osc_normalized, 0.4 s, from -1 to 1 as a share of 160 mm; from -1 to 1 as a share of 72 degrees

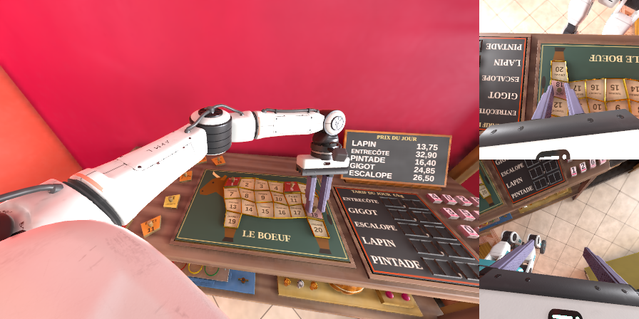R 335 -382 269, 0 0 -100, 0 -100 0, 128. L 522 39 41, -27 -22 -94, -64 77 1, 28. Base. Head 36 38. Camera 140 51 465, 64 46 -62, 59 -81 0

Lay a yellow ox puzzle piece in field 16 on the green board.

[0.000, 0.000, 0.000, 0.000, 0.000, 0.000, -1.00, -0.045, 0.075, 0.119, 0.006, -0.008, 0.000, 0.56, 0.000, 0.000, 0.000, 0.000, 0.000]
